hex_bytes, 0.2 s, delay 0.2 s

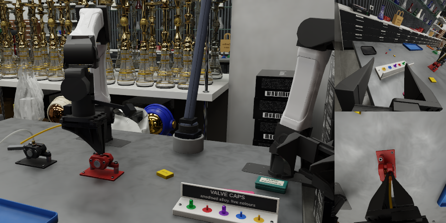R -169 289 793, 0 100 0, -25 0 -97, 7. L 254 236 604, -84 13 -53, -54 -15 82, 75. Camera 363, 0 23 97, 100 0 0

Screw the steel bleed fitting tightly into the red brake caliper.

80F7F47E38067FF3D0B2E800800800800800800000
